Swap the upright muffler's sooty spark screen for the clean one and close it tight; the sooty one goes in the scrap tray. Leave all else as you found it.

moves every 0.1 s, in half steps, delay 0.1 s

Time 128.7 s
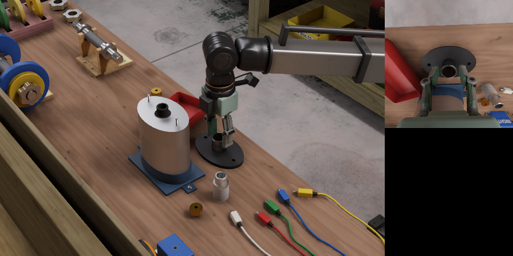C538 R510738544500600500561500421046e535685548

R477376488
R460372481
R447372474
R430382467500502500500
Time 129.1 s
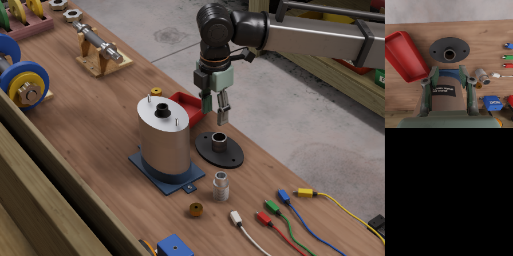C538 R507718542500600500561500421046e532670546

R417394461
R404410455
R396428452
R400450454
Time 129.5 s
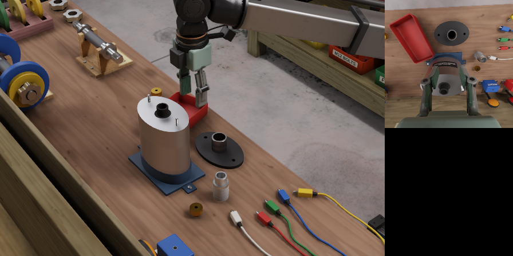C538 R496703537500600500561500420046e519654541

R413472459
R437496469
R460512481
R481516490
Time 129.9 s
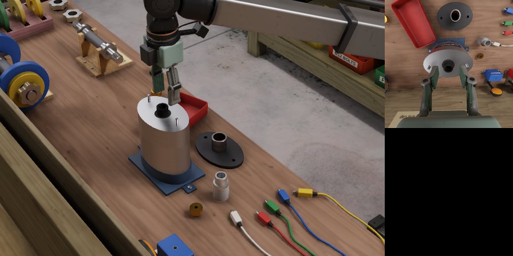C538 R481698531500600500560500420046e505648535

hold
hold
hold
hold
hold
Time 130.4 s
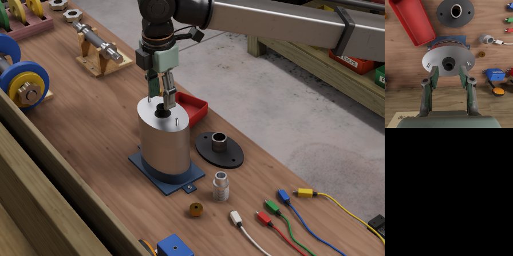C538 R479699530500600500561500420046e503649534

hold
R500514500
R500528500
R500540500
R500542500
R501530502
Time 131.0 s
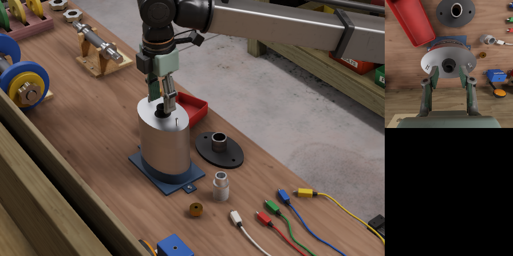C538 R479702530500600500561500420046e503652534

hold
hold
R500502500
hold
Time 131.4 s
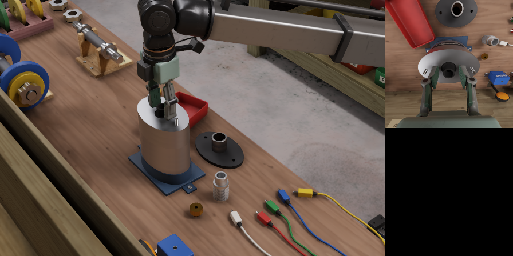C538 R479706530500600500561500420046e503656534

hold
R500500500500500500475
hold
hold
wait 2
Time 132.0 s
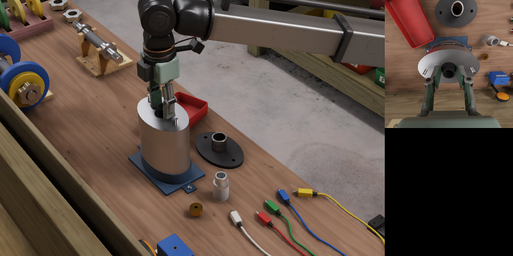C538 R479706530500600500561500420026e503656534

hold
R500498500
R500486500
R500472500
R500456500
R500446500
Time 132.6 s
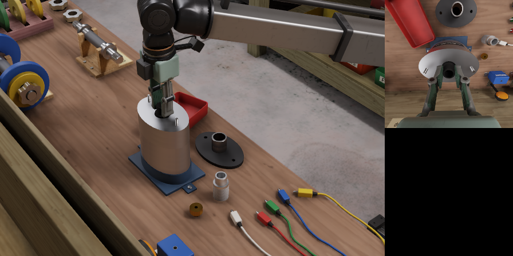C538 R479705530500600500561500420025e503655534

R500442500
R500436500
R501428507
R501424517
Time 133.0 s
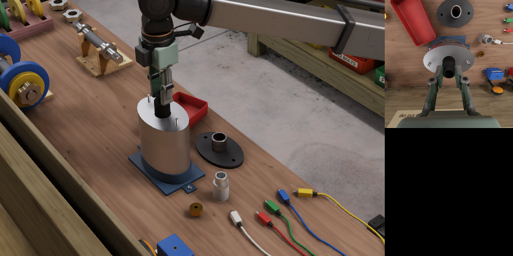C538 R479696530500600500561500420025e503648534

R502434540
R502456564
R504488594
R505514617
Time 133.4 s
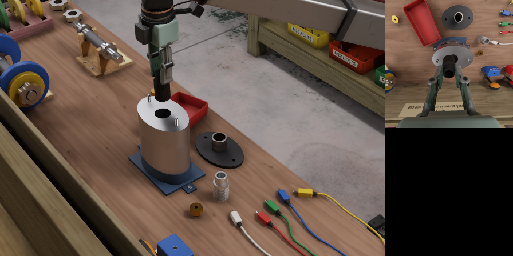C538 R479687534500600500561500420025e503638538

R506544624
R504568622
R504588612
R505602601
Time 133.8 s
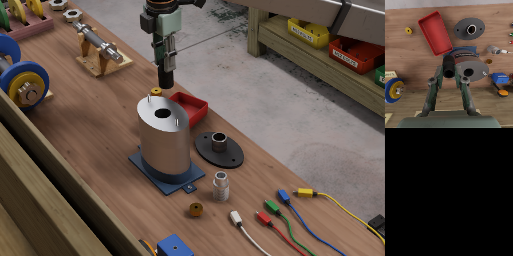C538 R480693555500600499561499420025e504642555

R504616585
R503622568
R502618548
R500604531
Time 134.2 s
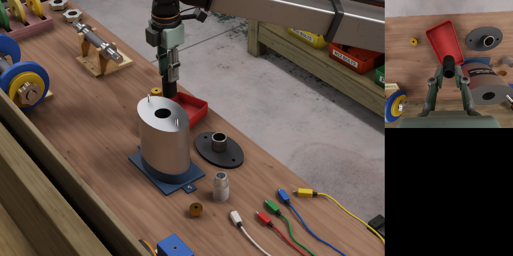C538 R481711568500600499561499420025e505658567

R503578516
R502554509
R501530504
hold
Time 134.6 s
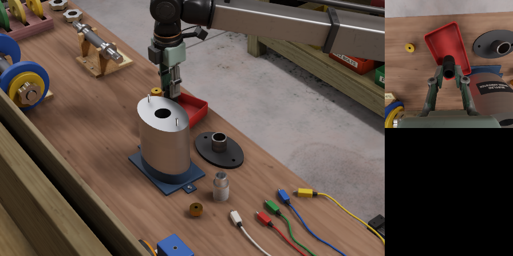C538 R481723571500600500561500420025e506671571

R500504500
hold
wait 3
R500514500
R500530500
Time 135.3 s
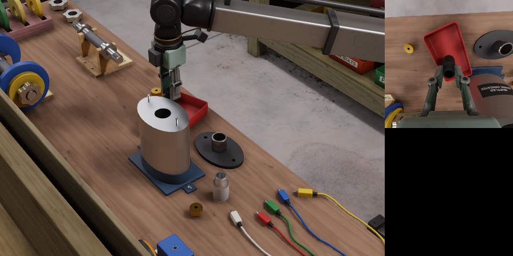C538 R481724571500600500561500420025e506672571

R500544500
R500546500
R502532499
hold
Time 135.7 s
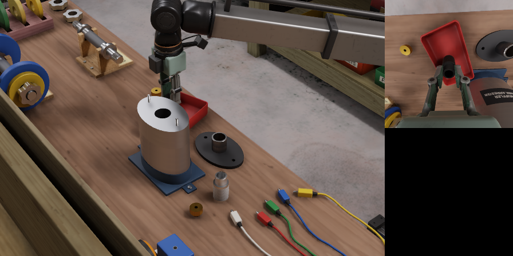C538 R481730571500600500561500420025e506677571

R500506500
hold
hold
R500504500
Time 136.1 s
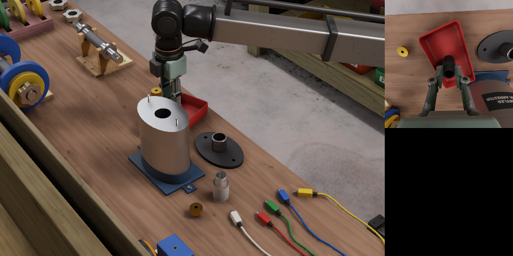C538 R481732571500600500560500420025e506679571

R500508500
R500512500
R499516498
R499500498
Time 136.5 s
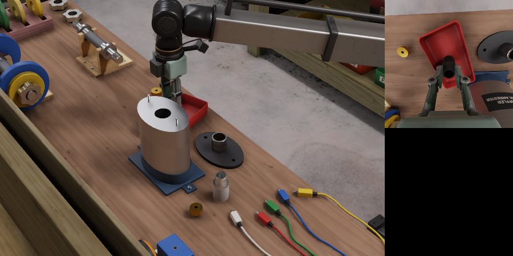C538 R482732571500600500560500420026e506679571

hold
hold
hold
hold
hold
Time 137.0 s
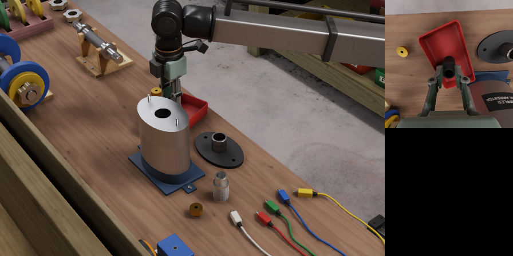C538 R481732571500600500561500420025e506679571

hold
R500502500
R500506500
R500510500
R500514500
R499500498
hold
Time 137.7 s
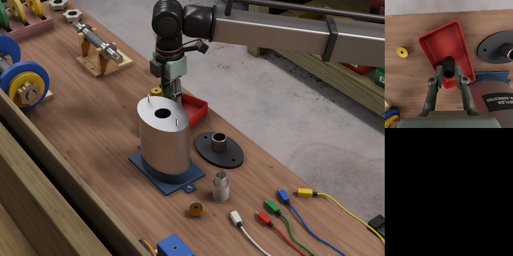C538 R482732571500600499560500420026e506679571

hold
R500500500
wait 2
R500500500500500500516
hold
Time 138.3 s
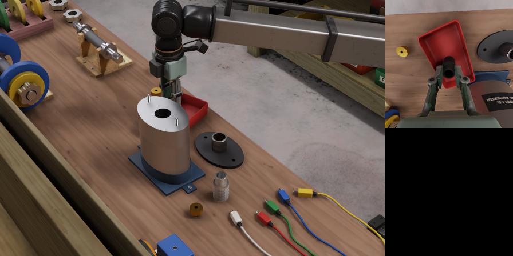C538 R482732571500600500561500420026e506679571

hold
hold
R498498501
R498484501
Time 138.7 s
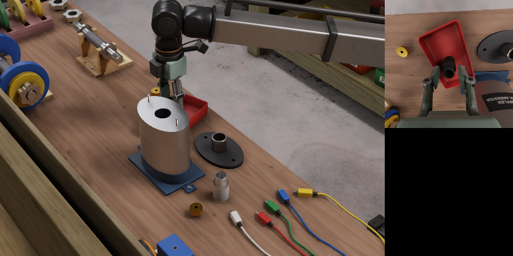C538 R482732571500600500561500420042e506679571

R500466500
R505448490
R510436478
R521428453
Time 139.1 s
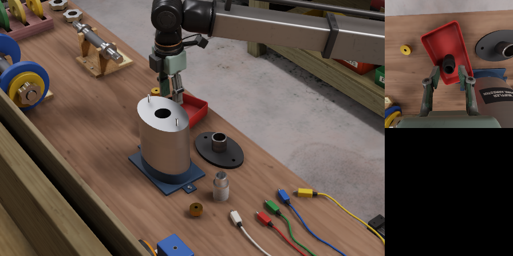C538 R482727570500600500561500420042e506676571

R531424432
R541424410
R548426396
R552432388
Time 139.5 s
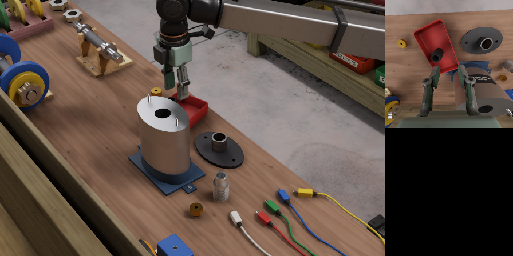C538 R486715560500600500561500420042e510665563

R555438380
R557448376
R559454374
R559466371
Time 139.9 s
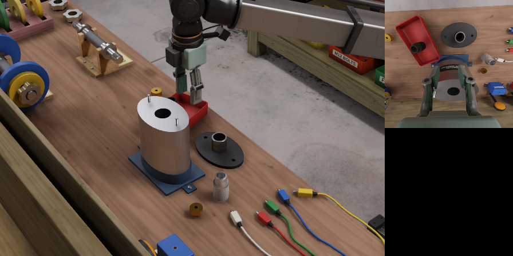C538 R494706541500600500561500420042e517657547

R559478371
R559496371
R557516376
R552544388
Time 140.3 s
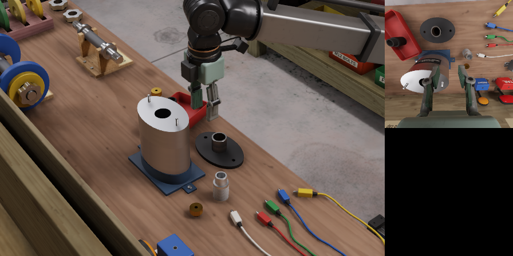C538 R503703521500600500561500420042e525653529

R545568404
R533588430
R522596452
R512586474
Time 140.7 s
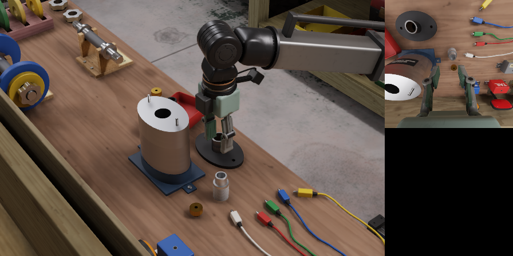C538 R509713507500600500560500420042e532661515

R505568488
R502544496
hold
hold
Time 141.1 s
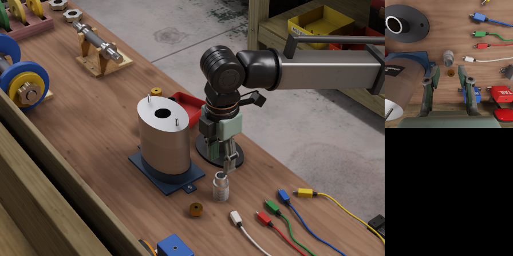C538 R510723504500600500560500420042e534671512

hold
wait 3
R500512503
R500526503
R500540503
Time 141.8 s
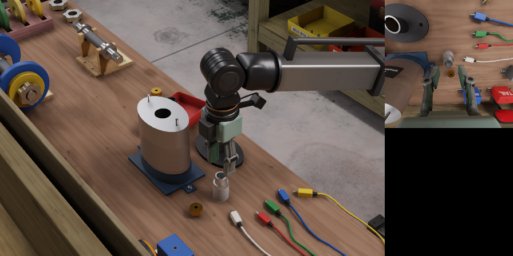C538 R510724504500600500561500420042e534672512

R500546503
R498546501
R500542500
R500530500
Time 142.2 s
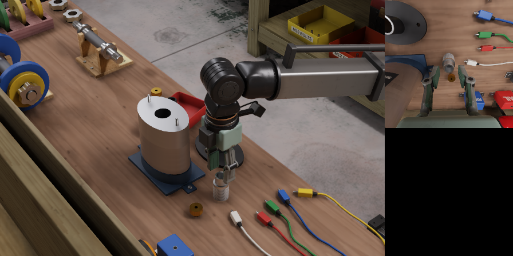C538 R510730505500600500560500420042e534678513

hold
hold
hold
hold
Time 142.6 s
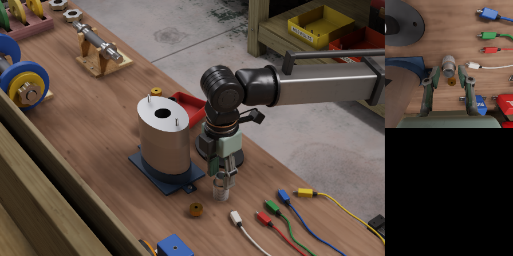C538 R510734505500600500561500420042e534681513

R500500500500498500479
hold
hold
hold
hold
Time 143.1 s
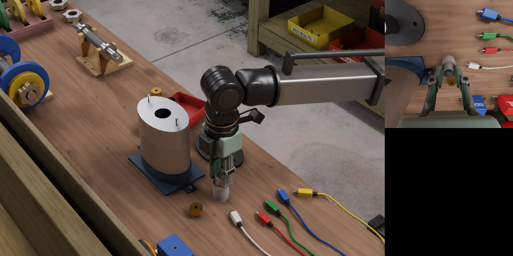C538 R510734505500600500561500421026e534681513

hold
R500496500
R500480500
R500458500
R497424503
R495396504
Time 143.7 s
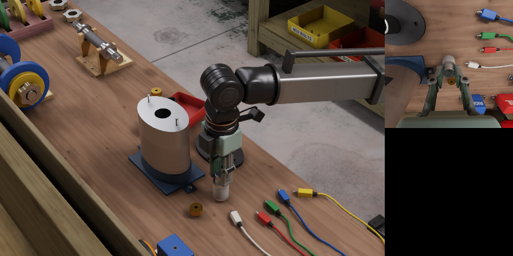C538 R510732505500600500561500421025e534679513

R489374509
R482362516
R471358522
R461358531
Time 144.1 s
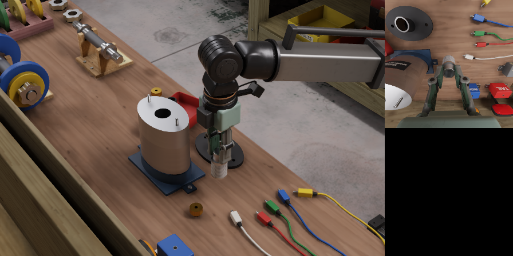C538 R509715506500600500561500421025e532664514

R447364540
R436374549
R421394562
R409414572
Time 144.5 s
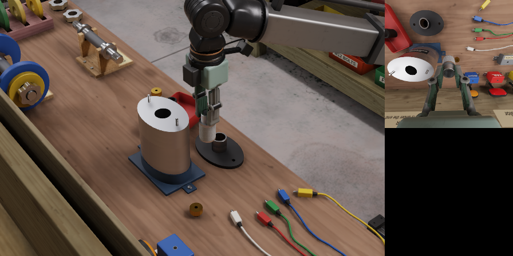C538 R502694511500600500561500421025e525645518

R402448576
R402478576
R415516564
R433544551
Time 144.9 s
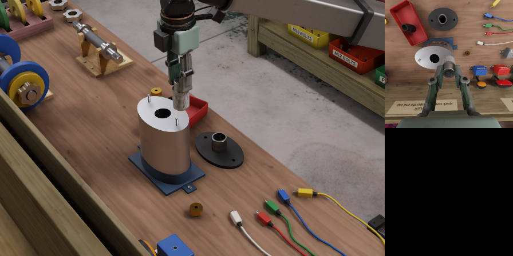C538 R490683521500600499561499421025e511635528

R458556533
R477556519
R491538508
hold
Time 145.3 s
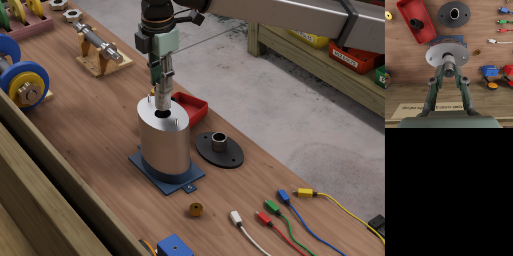C538 R479690529500600499561499421025e503641534

hold
hold
hold
hold
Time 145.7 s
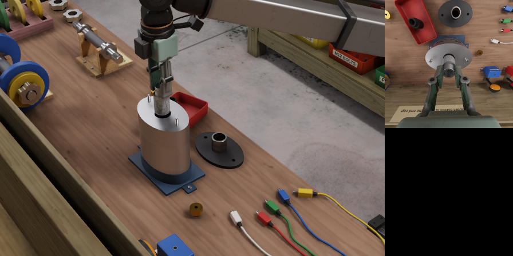C538 R479693530500600500561500421025e502643534

hold
R500502500
R501506502
R503512500
R503514500
R503514500
R500514500
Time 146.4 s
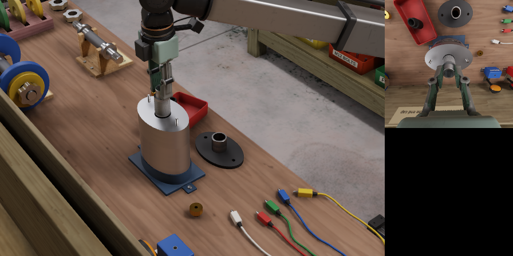C538 R479694530500600500561500421025e503645534

R500514500
R500514500
R500514500
R500514500
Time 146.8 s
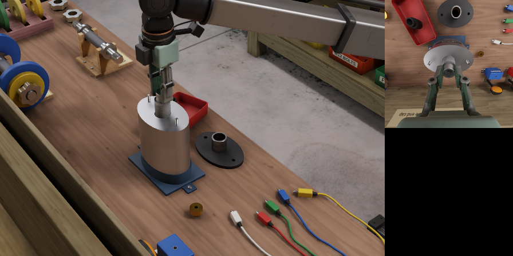C538 R479697530500600500561500421025e503647534

R500514500
R500514500
R500514500
R500514500
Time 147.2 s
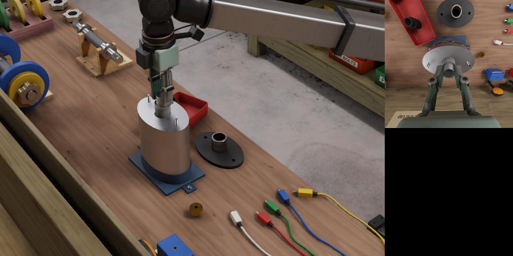C538 R479699530500600500561500421025e503649534

R500514500
R500514500
R500514500
R500514500
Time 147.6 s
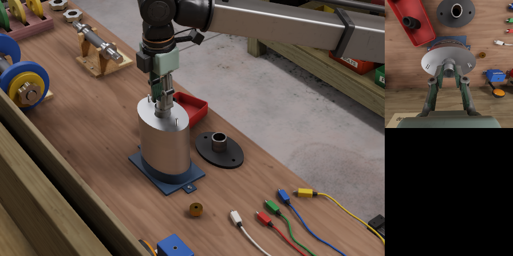C538 R479701530500600500561500421025e503651534

R500514500
R500514500
R500514500
R501514502
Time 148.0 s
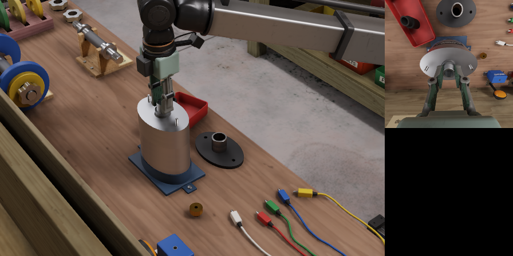C538 R479703530500600500561500421025e503653534

R501514502
R500514500
R500512500
hold
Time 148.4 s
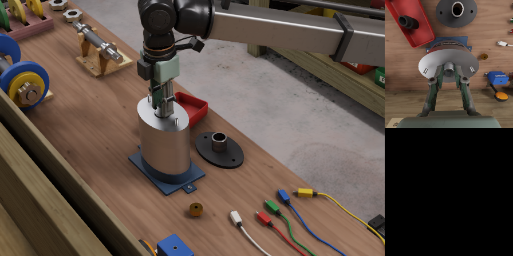C538 R479706530500600500561500421025e503655534

hold
R500504500500500500524
hold
hold
